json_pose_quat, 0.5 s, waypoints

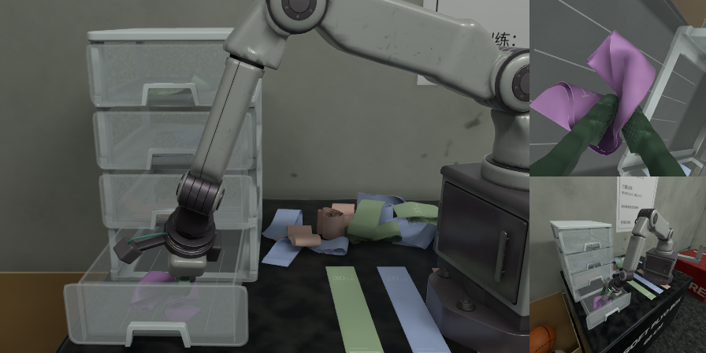R 470 -152 648, 12 -55 -82, -11 -83 54, 2. Camera 521 572 1027, -24 -93 -29, -97 25 0
{"arm": {"position": [0.470, -0.152, 0.648], "rotation": [0.288, 0.954, -0.033, 0.074], "gripper": 0.002}}

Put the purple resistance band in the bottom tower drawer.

{"arm": {"position": [0.469, -0.152, 0.648], "gripper": 0.030}}
